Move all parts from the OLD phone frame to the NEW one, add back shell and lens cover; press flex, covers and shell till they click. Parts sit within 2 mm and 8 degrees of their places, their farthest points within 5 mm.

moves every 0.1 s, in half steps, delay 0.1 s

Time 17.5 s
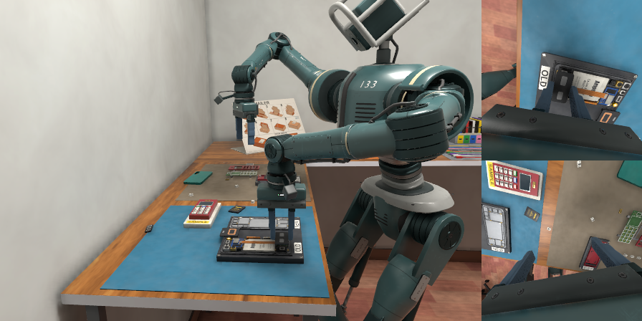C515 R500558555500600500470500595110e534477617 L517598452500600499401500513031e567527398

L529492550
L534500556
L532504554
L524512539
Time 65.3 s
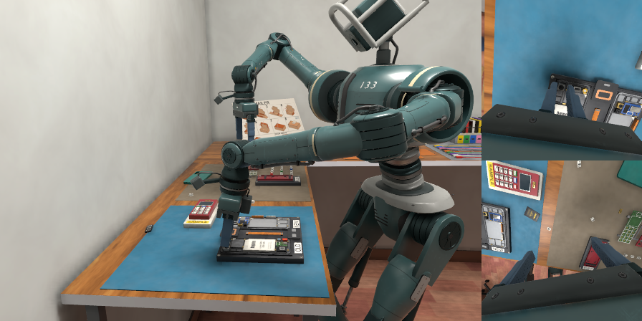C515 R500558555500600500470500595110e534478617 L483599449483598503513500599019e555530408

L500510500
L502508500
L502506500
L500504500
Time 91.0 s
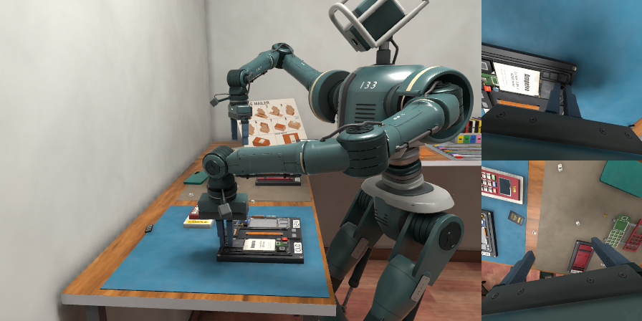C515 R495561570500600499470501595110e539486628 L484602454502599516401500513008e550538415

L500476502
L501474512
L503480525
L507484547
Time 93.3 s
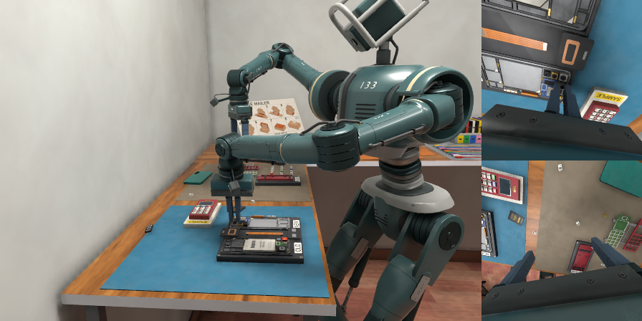C515 R495561570500600499470501595110e539486628 L489600489503599516401500513008e542539429

hold
L498502500
hold
hold
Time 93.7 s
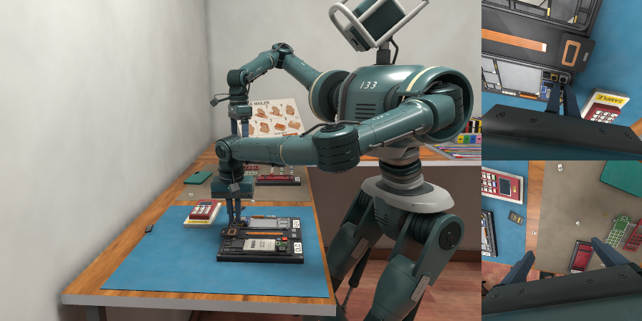C515 R495561570500600499470501595110e539486628 L488602489502599516401500513008e542539429

hold
L500500500500500500505
hold
hold
hold
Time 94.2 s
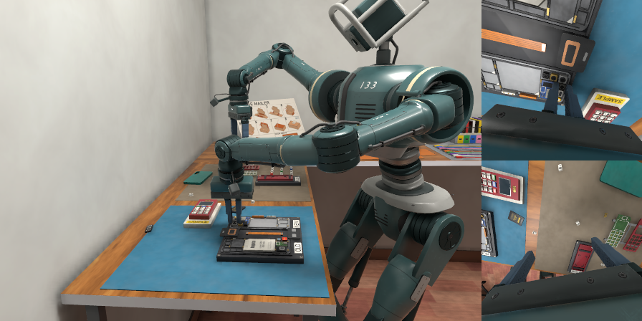C515 R495561570500600499470501595110e539486628 L488602489502599516401500513013e542540429

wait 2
L500488500
L502476498
L505474493498500500500
L508482481496500500540
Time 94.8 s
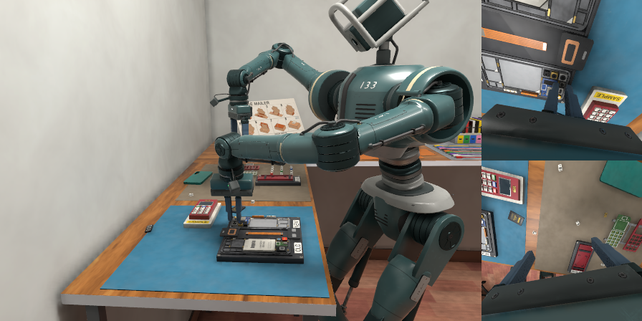C515 R495561570500600499470501595110e539486628 L488600489502599516401500513013e542538429

L516488464496500502540
L524490446494500501540
L530492433490500501540
L533496425488500501540
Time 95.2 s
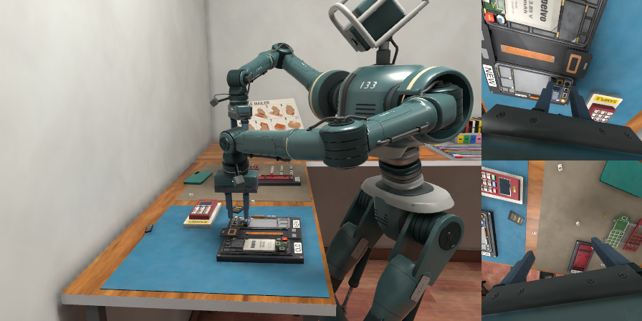C515 R495561570500600499470501595110e539486628 L492596481502599513401500513036e545536422

L533500421490500501534
L533502421490498501500
L530506429490498501500
L527508441490500501500e532490465
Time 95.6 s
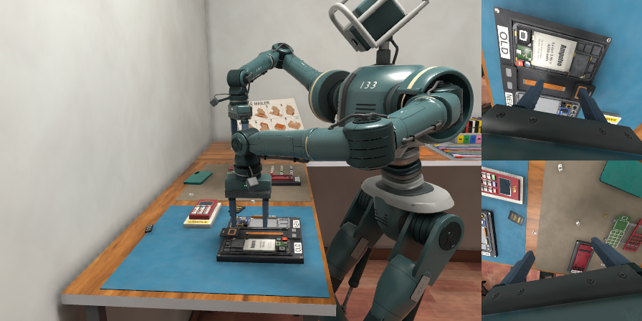C515 R495561570500600499470501595110e539486628 L498596466501600506401500513068e553534410

L519512460494500499500e521490478
L511514475496500500500e514500487
L505512489e507504495
L502506496
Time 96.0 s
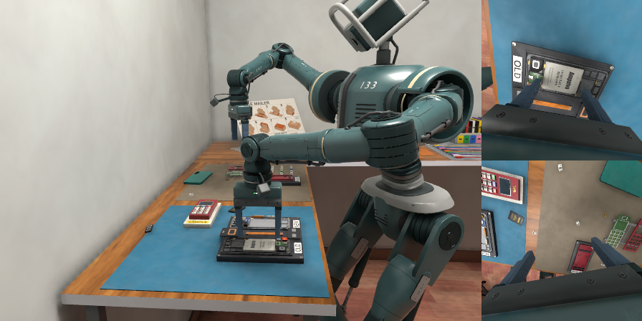C515 R495561570500600499470501595110e539486628 L504598455500600499401500513079e559532405

L500504500
L500502500
hold
hold
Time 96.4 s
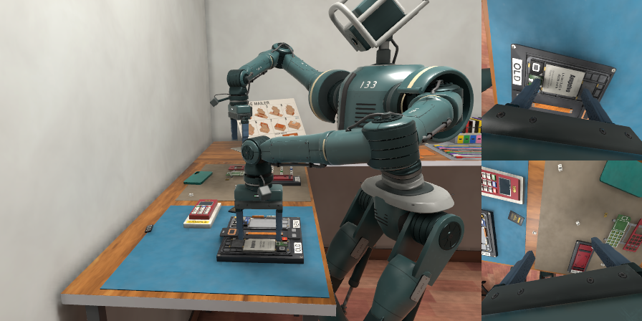C515 R495561570500600499470501595110e538486628 L504599454500600499401500513079e559533405

hold
L500504500
L500510500
L500514500
L500512500
L500508500
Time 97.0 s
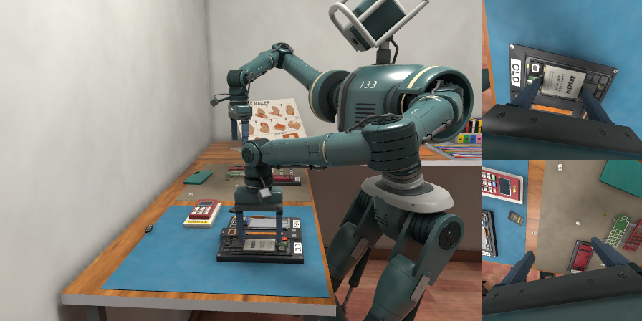C515 R495561570500600500470501595110e538486628 L504601454500600499401500513079e559534405

L500506500
hold
hold
L500500502500498500497
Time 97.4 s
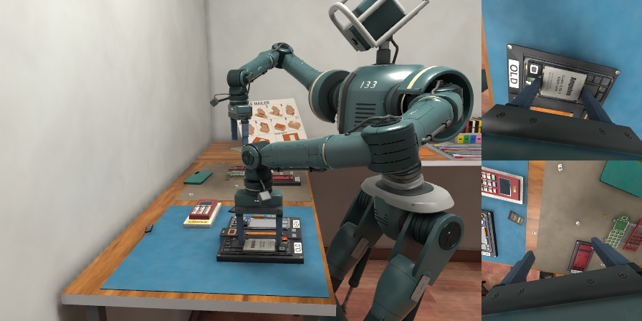C515 R495561570500600499470501595110e538486628 L504602454500600499401500513079e559534405

hold
L500502500500500500497
hold
L500502500500500500497
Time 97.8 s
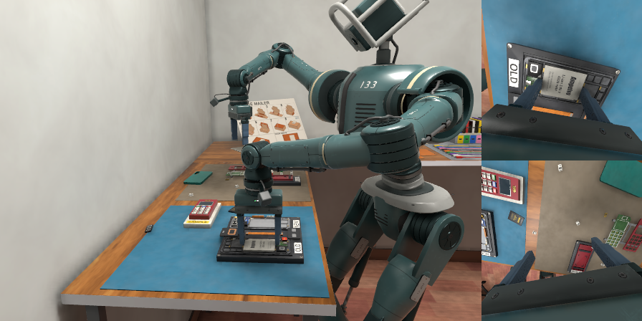C515 R495561570500600499470501595110e538486628 L504602454500600499401500512074e559534405

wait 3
L500488500
L500476500
L501474510
L503478525
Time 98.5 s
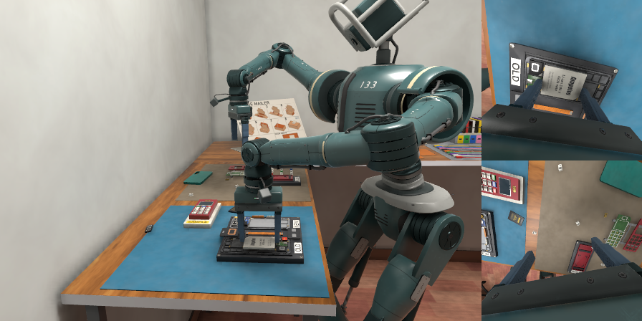C515 R495561570500600500470501595110e538486628 L504600454500600499401500512073e559533405

L506484549
L510488572
L512492590
L513496598
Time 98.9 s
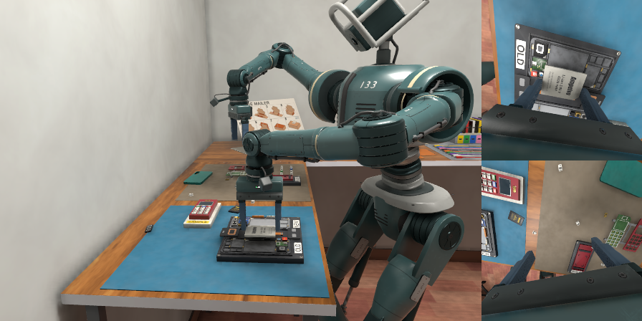C515 R495561570500600500470500595110e538486628 L505596464500600499401500512073e554532409

L513502594
L511508580500502500500
L508512555
L504514533
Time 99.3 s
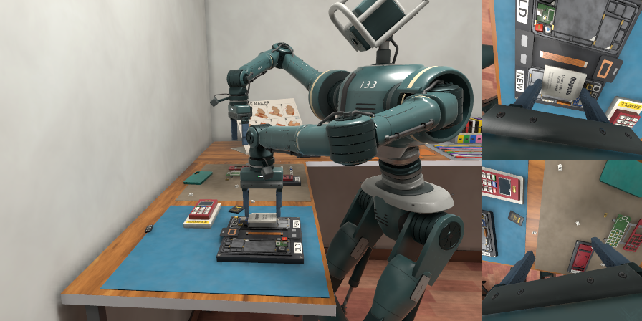C515 R495561570500600500470500595110e538486628 L508596484500600499401500513073e546534421

L502512514
L502508504
L500504500
hold
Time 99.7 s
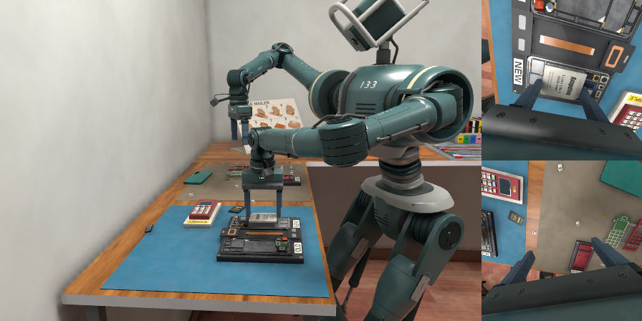C515 R495561570500600500470500595110e538486628 L509599489500600499401500513073e544535424

hold
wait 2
L500504500
L500510500
L500512500
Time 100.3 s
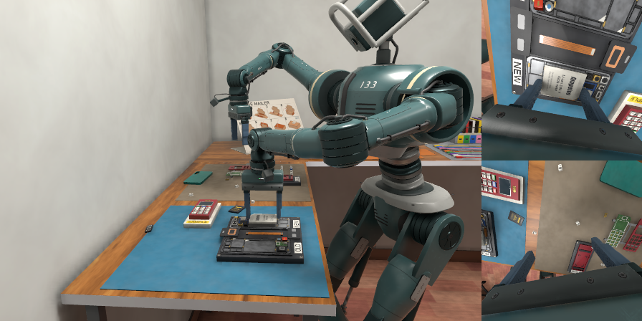C515 R495561570500600499470501595110e538486628 L509600489500600499401500513073e544536424

L500510500
L500508500
L500506500
hold
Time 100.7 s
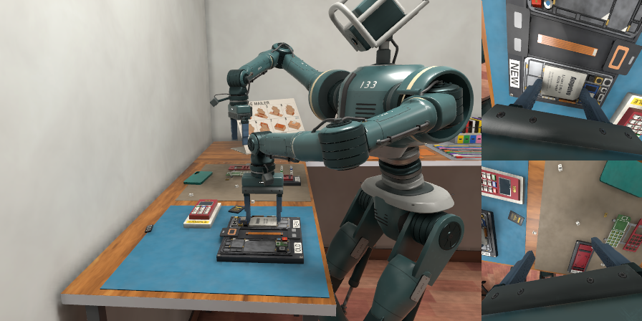C515 R495561570500600499470501595110e538486628 L508602489500600499401500513073e544537424

hold
L500500500500498500505
hold
L500500500500500500500
hold
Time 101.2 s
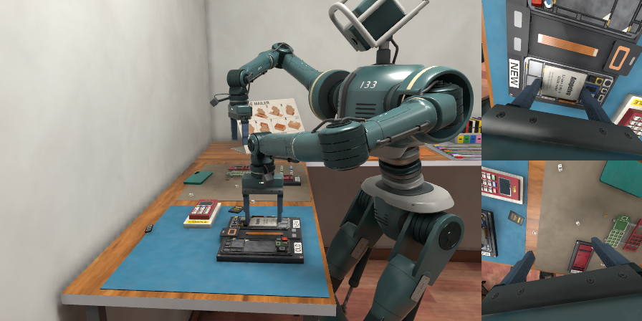C515 R495561570500600499470501595110e538486628 L508602489500600499401500512078e544537424

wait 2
L500488500
L500476498
L501474490
L506482481500500500460
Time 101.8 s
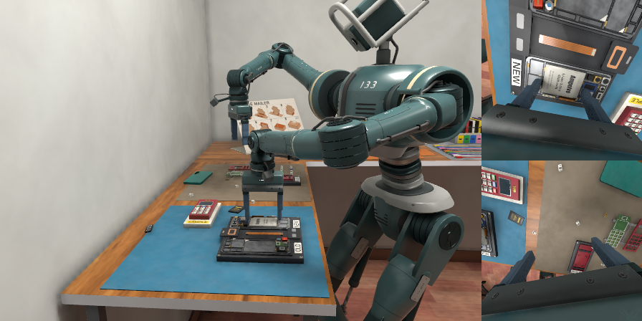C515 R495561570500600499470501595110e538486628 L508600488500600499401500512078e544536424

L512488463500500500460
L516490446500500500460
L520492430500500500460
L523494420500500500460
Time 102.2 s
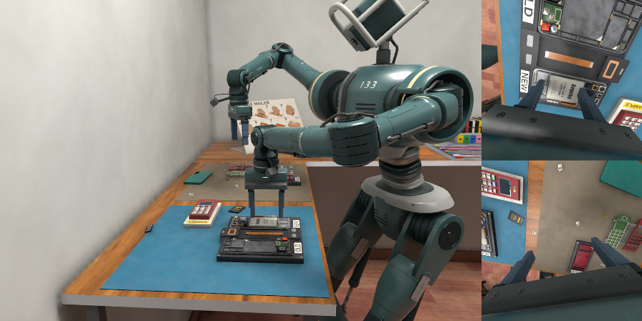C515 R495561570500600499470501595110e538486628 L511596481500600499401500512060e548534417

L524498418500500498463
L523502420
L522506430
L519508440
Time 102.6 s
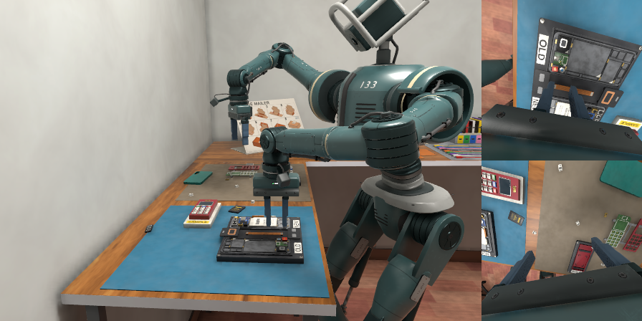C515 R495561570500600499470501595110e538486628 L516596463500600499401500512024e560532404

L513512457
L507514473
L503512488
L500508496e500498500
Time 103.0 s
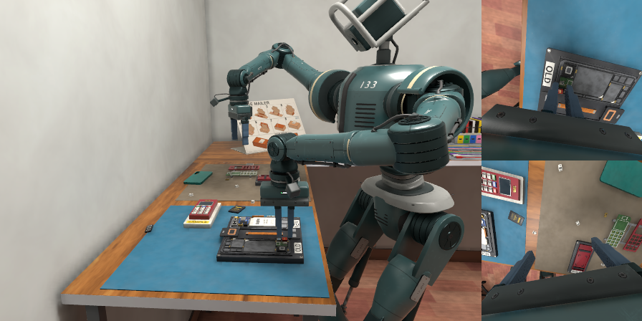C515 R495561570500600499470501595110e538486628 L519598454500600499401500512014e568533398

Le498492500
hold
hold
hold
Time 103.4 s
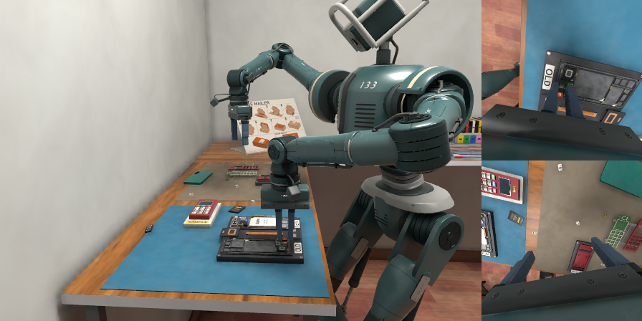C515 R495561570500600499470501595110e539486628 L519599453500600499401501512014e568532398

hold
L500506502500498500500
L500510502
L500512500
L500510500
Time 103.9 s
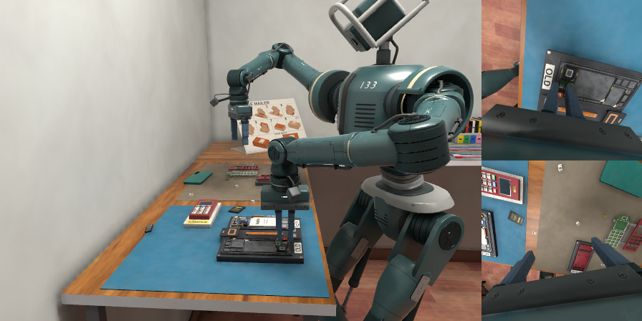C515 R495561570500600499470501595110e539486628 L519600453501600499401501511014e568533398

L500508500
L500506500
hold
hold
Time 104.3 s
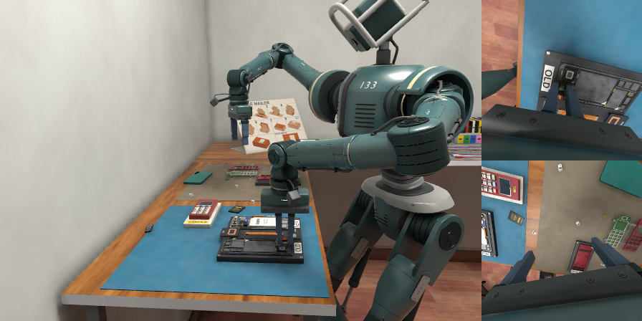C515 R495561570500600499470501595110e539486628 L519602453500600499401501511014e568533398

L500500500500500500497
hold
L500500500500500500497
hold
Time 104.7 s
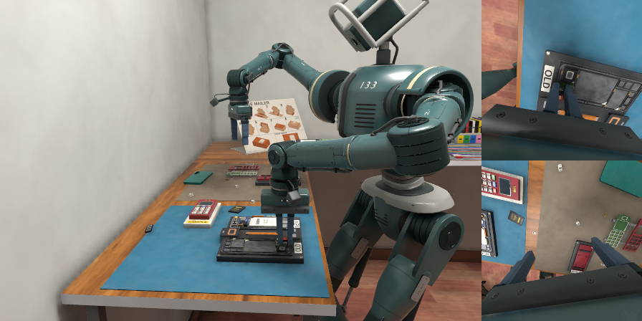C515 R495561570500600499470501595110e539486628 L519602453500600499401501511011e568533398

L500500500500500500497
hold
hold
hold
L500488500
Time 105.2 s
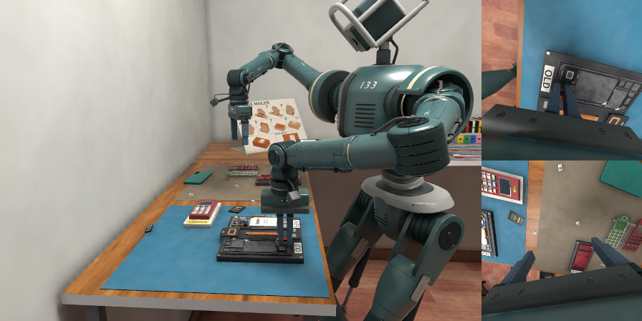C515 R495561570500600499470501595110e539486628 L519602453500600499401501511008e568533398

L500476502
L501474510
L503480525
L506484549
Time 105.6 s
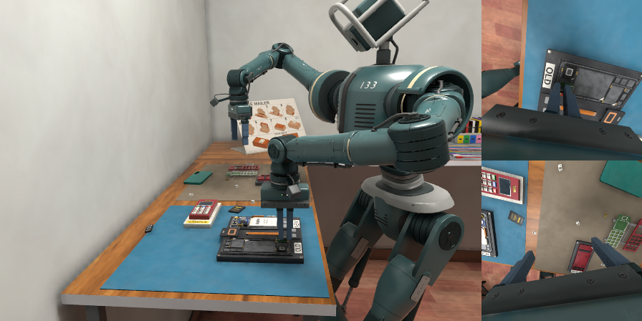C515 R495561570500600499470501595110e539486628 L519599453500600499401501511008e567532398

L510490570
L512494588
L515498598
L515502594
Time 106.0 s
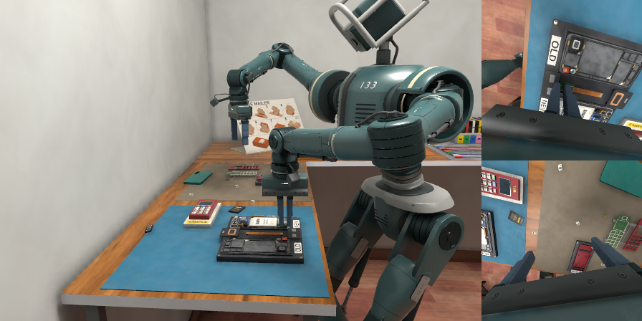C515 R495561570500600500470500595110e539486628 L521596468500600499401500511008e559532405

L511508578
L506512553
L504516535
L502512516
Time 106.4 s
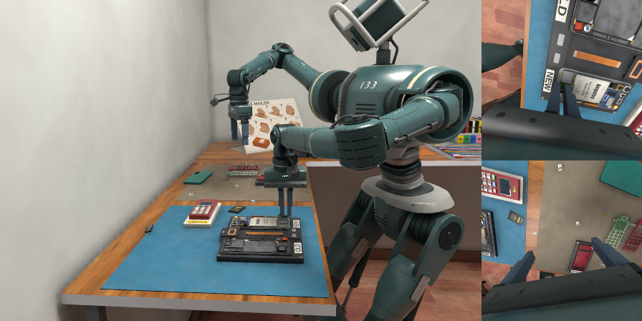C515 R495561570500600500470500595110e539486628 L524597485500600499401501511008e549535416

L502508504
hold
hold
L500500500500502500500
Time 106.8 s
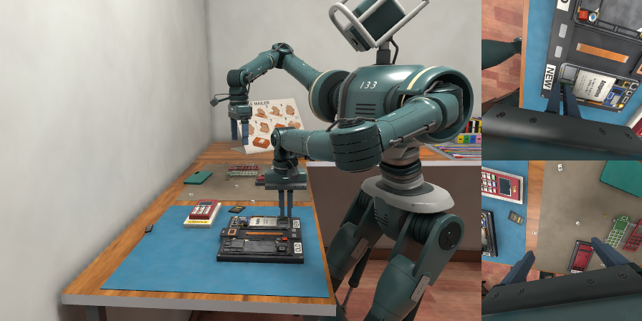C515 R495561570500600500470501595110e539486628 L524599487500600499401501511008e548536417

hold
hold
L498504500
L498510500
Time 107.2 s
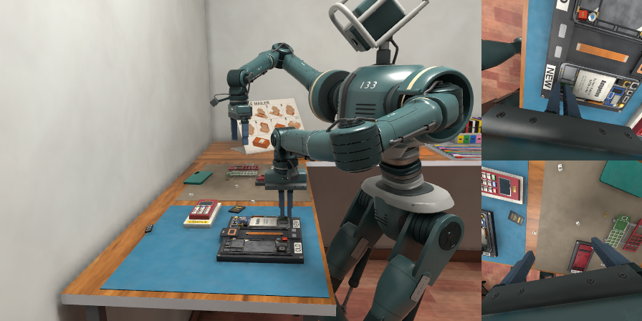C515 R495561570500600499470501595110e539486628 L524599487500600499401501512008e548536417

L500512500
L500510500
L500508500
L502506500
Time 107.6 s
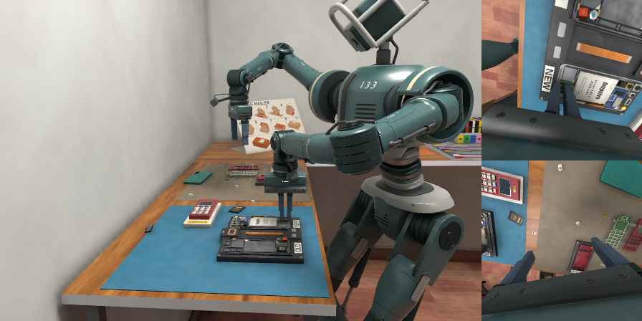C515 R495561570500600499470501595110e539486628 L524602487500600499401501512008e548537418

hold
hold
hold
L500500500500500500505
hold
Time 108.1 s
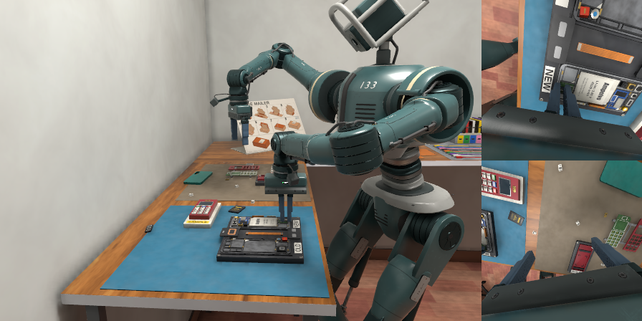C515 R495561570500600499470501595110e539486628 L524602487500600499401501512008e548538418

hold
hold
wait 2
L500488500
L500476498
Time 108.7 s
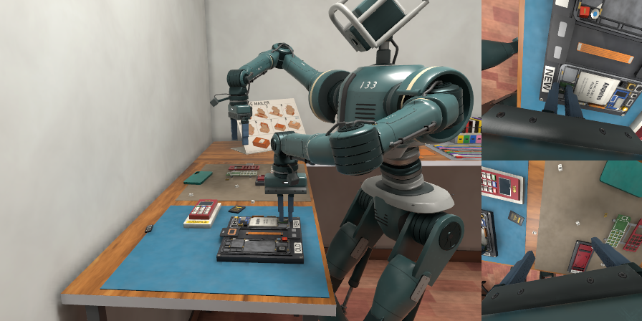C515 R495561570500600499470501595110e539486628 L524602487500600499401501512013e548538418

L499480494500506500500
L495488487498514500518
L493492475498526502500
L492490465498540502500
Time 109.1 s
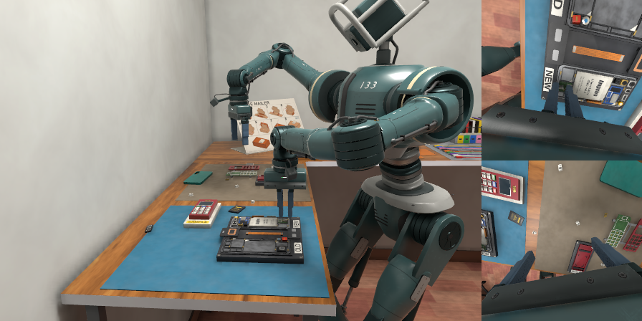C515 R495561570500600499470501595110e539486628 L523598485500600498402501520018e549535417

L489490454496550502500
L488492450496556502500
L488494448496558502500
L488496446496558504500
